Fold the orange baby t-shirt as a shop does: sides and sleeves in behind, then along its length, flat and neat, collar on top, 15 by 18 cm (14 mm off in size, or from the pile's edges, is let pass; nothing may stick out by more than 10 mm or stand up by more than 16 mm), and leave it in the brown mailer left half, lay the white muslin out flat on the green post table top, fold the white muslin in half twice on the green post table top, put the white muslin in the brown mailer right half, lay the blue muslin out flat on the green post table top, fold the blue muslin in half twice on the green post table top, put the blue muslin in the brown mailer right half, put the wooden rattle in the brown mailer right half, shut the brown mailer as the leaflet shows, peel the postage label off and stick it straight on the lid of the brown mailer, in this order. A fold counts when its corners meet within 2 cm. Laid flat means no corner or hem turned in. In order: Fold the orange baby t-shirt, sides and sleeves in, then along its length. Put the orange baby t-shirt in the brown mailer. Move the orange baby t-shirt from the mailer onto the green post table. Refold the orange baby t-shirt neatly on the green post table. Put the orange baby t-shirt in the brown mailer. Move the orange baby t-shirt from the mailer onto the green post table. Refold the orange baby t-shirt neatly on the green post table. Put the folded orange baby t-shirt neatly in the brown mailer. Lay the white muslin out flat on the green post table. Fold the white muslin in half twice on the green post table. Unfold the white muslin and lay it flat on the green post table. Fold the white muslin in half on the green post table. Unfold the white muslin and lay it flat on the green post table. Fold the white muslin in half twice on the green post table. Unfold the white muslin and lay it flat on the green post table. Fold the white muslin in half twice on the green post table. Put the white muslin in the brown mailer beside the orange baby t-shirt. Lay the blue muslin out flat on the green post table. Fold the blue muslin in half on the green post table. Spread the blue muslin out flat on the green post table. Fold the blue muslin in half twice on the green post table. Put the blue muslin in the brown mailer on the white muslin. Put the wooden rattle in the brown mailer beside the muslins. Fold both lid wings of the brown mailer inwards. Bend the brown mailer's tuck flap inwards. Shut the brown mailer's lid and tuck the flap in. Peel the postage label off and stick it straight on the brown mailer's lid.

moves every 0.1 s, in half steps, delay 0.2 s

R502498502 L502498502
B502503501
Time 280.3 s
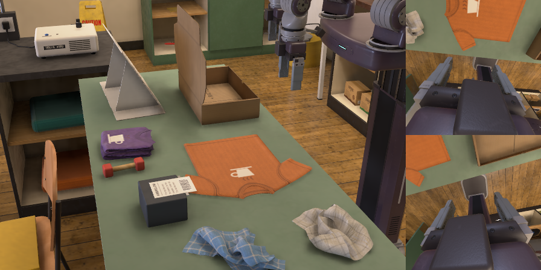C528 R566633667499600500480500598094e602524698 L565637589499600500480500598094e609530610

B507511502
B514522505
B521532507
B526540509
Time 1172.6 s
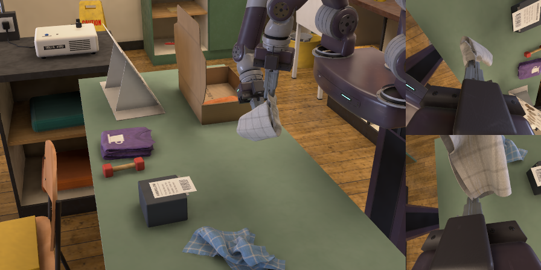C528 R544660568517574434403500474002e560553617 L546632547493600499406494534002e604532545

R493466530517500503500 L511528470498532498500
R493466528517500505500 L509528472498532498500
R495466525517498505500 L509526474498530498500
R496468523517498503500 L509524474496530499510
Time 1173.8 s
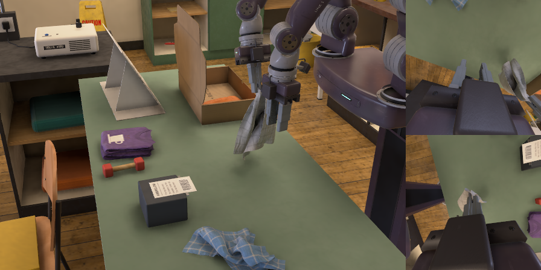C528 R541640581510593465403500474002e577534621 L549646534496600499454499589033e596537540

R503482504511500504500 L506508491500530498500
R502484502511500506500 L506506491500530498500
R502486502509500504500 L506506489500532498500
R502484502509500504500 L506508489500532500500
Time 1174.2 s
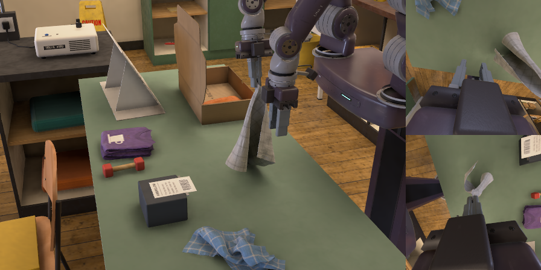C528 R540637581506596473403499474002e580532620 L550648531498600500477500597033e594538538

R501486504509500504500 L506506489500528500500
R501488504509500504500 L506504491500524498500
R502488502507500503500 L505504495500520498500
R502490502504500501500 L505504495500516498500
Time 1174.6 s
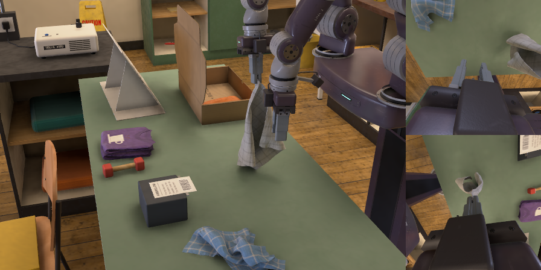C528 R540634582503598479403497474002e583531620 L551650529499600500500500600033e593539537

R502494502502500502500 L504504497500514500500
R502496502502500502500 L502504500500516500500
R502494502502500502500 L504504499500520500500
R502492502503500504500 L504506499500524500500
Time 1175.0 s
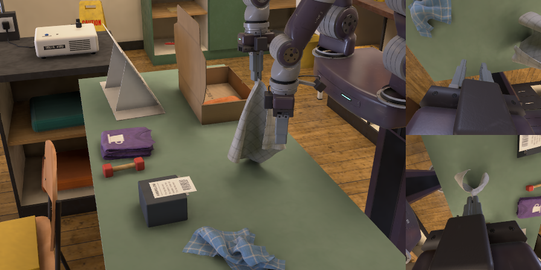C528 R540632582501598483403497474002e584530620 L551651528500600500514500599033e592539536

R502492500505500503500 L504510501500528502500
R502492500505500503500 L504510499500532502500
R502492502505500503500 L504510499500534500500
R502490502505500503500 L504512499500532500497
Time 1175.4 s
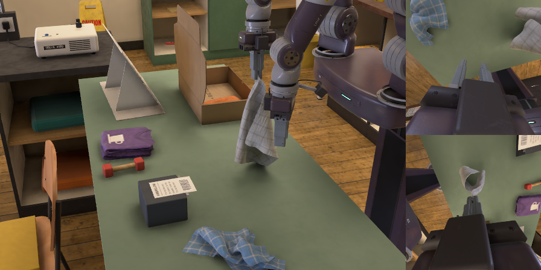C528 R540631582499599486404496474002e585530620 L551653527500600501533499594033e591540535

R502490502505500503500 L504512499498532500500
R502492502505500503500 L504510499498534500500
R502492502503500504500 L502510502500534502500
R502492500503500504500 L502510502502532502500
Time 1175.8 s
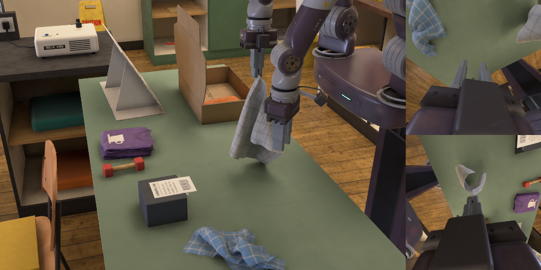C528 R540629582497599489404494474002e587529620 L552656527500600500556500583030e590542535

R502494502505500503500 L502510502505530503500
R502494502504500501500 L501510504510528508500
R502492500502500502500 L503508506514526510500
R502492500503500504500 L503508507516528509497
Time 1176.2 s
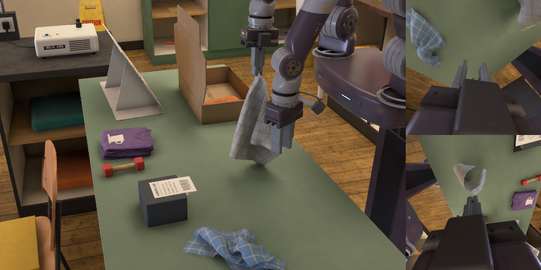C528 R540628582495600492404493474002e587529620 L552659527498600503575499566030e589543534

R502492502 L502508510518528509500
R502492502504500501500 L502508510518526511500
R500494502504500501500 L502508510516528511500
R502494500503500504500 L502508510516528511500
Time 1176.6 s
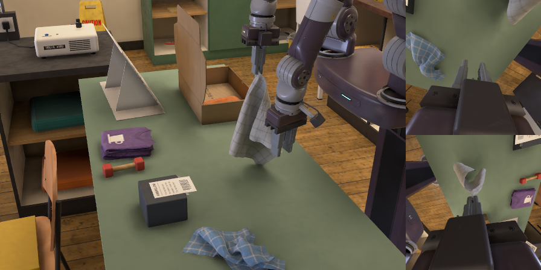C528 R540626582493600494404492474002e588529620 L552661529494598517587497549027e589546530

R502496502503500504500 L502510512516528509500
R502496502504502501500 L505512513518526509497
L503516518524516510500
L500518522528504509500
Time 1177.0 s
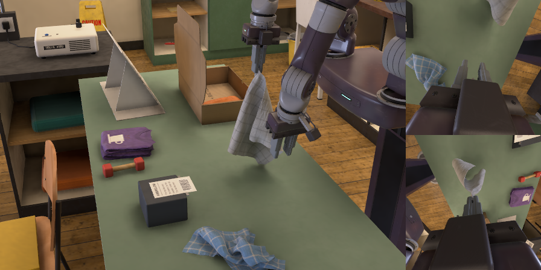C528 R540626582492600497404491474002e589529619 L552664531492595530596499529027e588550526

L499520529530500509500
L498522533532500508500
L496522533530498509500
L498520531526498509500
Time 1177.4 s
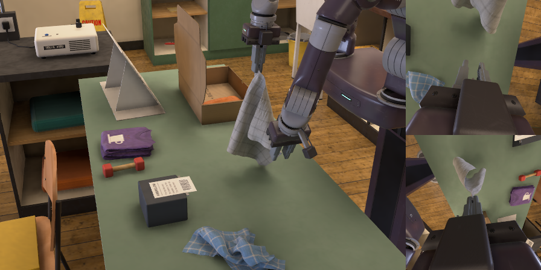C528 R540626582492600498404492474002e588529619 L551668536488585551597500524024e585559520

L501514524522500508500
L501508518517500505500
L502504510
hold
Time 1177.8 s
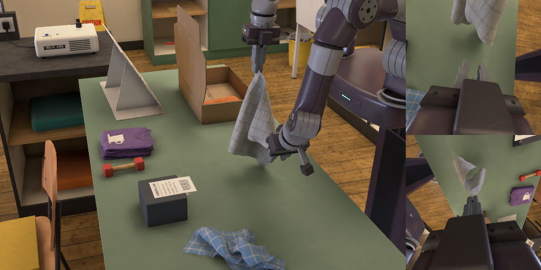C528 R540626582492600498404492474002e589529619 L551673542483573566597500524024e583567516

hold
hold
hold
hold
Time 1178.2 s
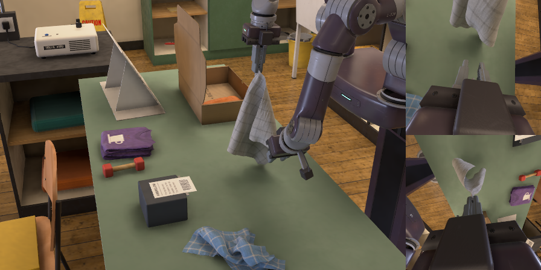C528 R540626582492600498404492474002e589529619 L551673542483572567597500525024e583568516

R501500504 L501500504
hold
hold
hold
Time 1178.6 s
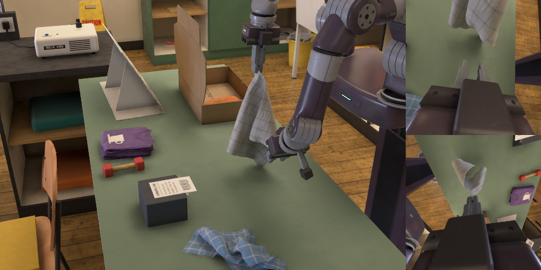C528 R540626582492600498404492474002e588529619 L550673543483572567597500525024e583568516

hold
hold
hold
hold
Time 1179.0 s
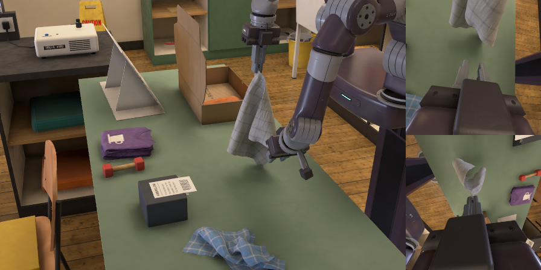C528 R540626582492600498404492474002e588529619 L550673543483572567597500525024e583568516

hold
hold
hold
hold
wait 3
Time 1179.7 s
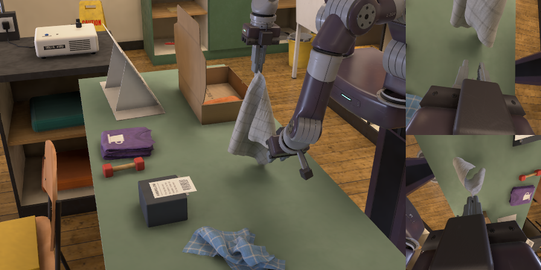C528 R540626582492600498404492474002e588529619 L550673543483572567597500525024e583568516

hold
hold
hold
R502498502500494502500 L502498502
R502498502500486502500 L503496504
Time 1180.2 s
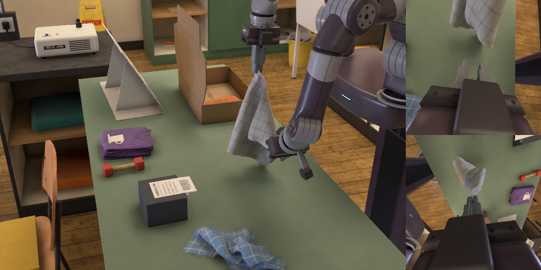C528 R540626582492600498404492474002e588529619 L550673543483572567597500525024e583568516

R502498502500482500500 L505496503
R503496504500478500500 L505496503
R502496502502474502500 L505496503
R502498502502472502500
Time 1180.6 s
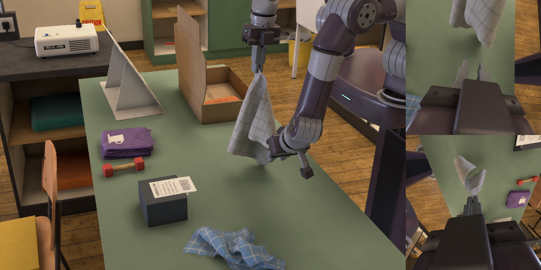C528 R540626582492600497408491461002e589529620 L551673543483572567597500525024e583567516

R502498502502470502500 L505496503
R500498502502470500500 L505496503
R502498502502470500500 L505496503
R502498502502470502500 L505496503
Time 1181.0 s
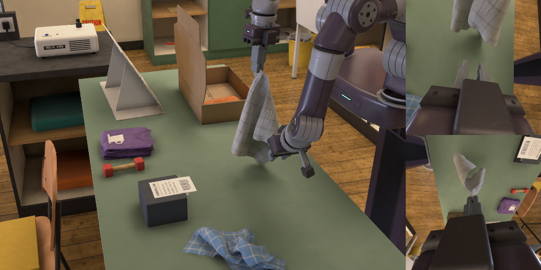C528 R540625582492600498419492441002e589529620 L552672544483572567597500525024e583567517

R502498502502470502500 L505496503
R502498502502470500500 L505496503
R502496502502470500500 L505496503
R502496502502470502500 L505496503
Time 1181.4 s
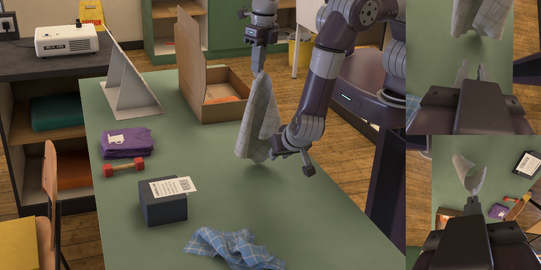C528 R540625582492600498435493424002e589529620 L552672544483572567597500525024e584566517

R502498502502470502500 L505496503
R503498504502472502500 L505496505
R503498504502472500500 L505496505
R502498502502470500500 L507496503
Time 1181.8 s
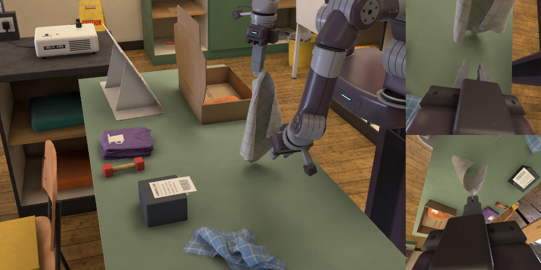C528 R540625582491600498454494411002e589529620 L553671544483572567597500525024e584566517

R502498502502470502500
R502498502502470502500 L505498503
R502498502502472500500 L505496505
R502498502500476500500 L505496503
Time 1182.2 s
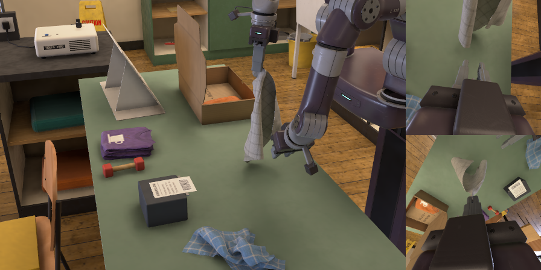C528 R540625582492600498476496403002e589529620 L554671545483572567597500525024e585565517

R502498502500482502500 L505496503
R502498502502486502500
R502498502500492500500
hold
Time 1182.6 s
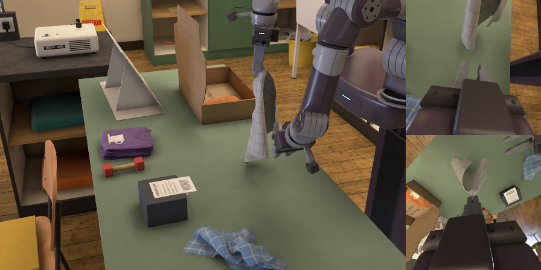C528 R541625582491600498491497400002e589529620 L554670545483572567597500525024e585565518

hold
hold
hold
hold
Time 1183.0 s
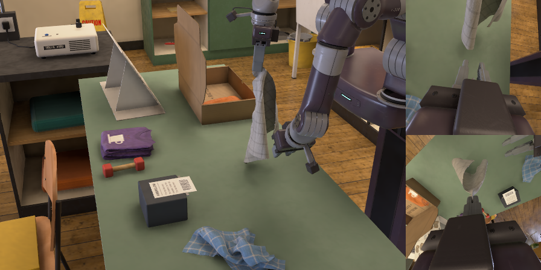C528 R540625582492600497491497400002e589529620 L554671545483572567597500525024e585565518

hold
hold
hold
hold
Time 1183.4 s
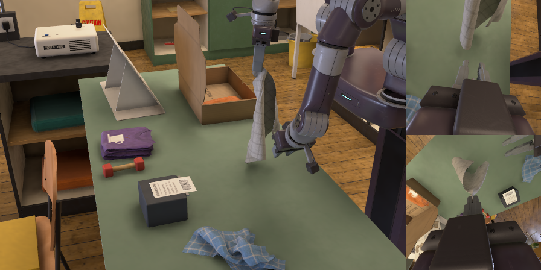C528 R540625582492600497491497400002e589529620 L554671545483572567597500525024e585565518

hold
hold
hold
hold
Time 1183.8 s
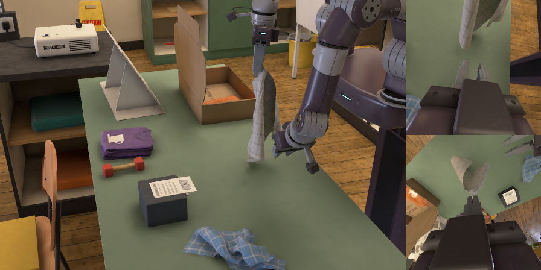C528 R541625582492600497491497400002e589529620 L554671545483572567597500525024e585565518

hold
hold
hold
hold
